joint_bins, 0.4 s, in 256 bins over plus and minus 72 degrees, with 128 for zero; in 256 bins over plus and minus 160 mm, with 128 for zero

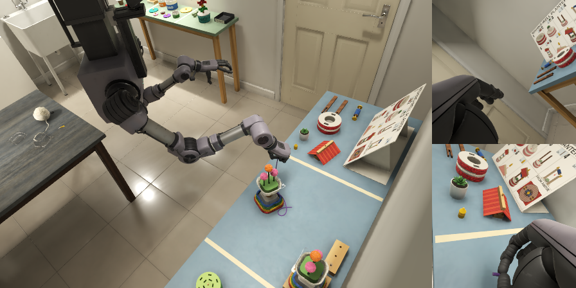R joints 27 -1 83 1 -80 5, 607 -257 115, -12 8 -99, 99 -6 -12, 0, tips 16 39 109, 21 51 110, 5 45 64, -12 42 57, -28 40 52. L joints -15 10 136 0 -55 0, 450 307 220, 49 12 -87, -87 12 -47, 96, tips 15 22 118, 27 -115 120, 5 -117 119, -17 -116 115, -42 -112 96. Torso joints 514. Base. Camera 330 -1066 1151, 1 68 -73, 98 -15 -13

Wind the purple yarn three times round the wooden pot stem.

106 124 161 126 110 127 0 128 128 128 128 128 128 128 128 128 128 128 128 128 128 128 128 128 128 128 128 128 255 128 128 128 128 128 128 128 128 128 128 128 128 128 128 128 128 128 128 128
